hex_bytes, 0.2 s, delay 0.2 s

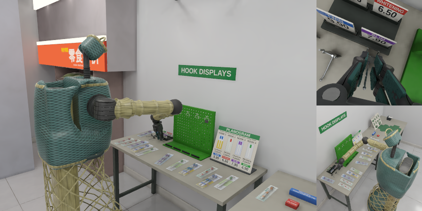R 35 760 2116, 23 94 27, 75 0 -66, 17. Base. Camera 798, 0 21 98, 100 -2 0

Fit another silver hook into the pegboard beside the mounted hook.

7CC7FD7CB8078FE804A91800800800
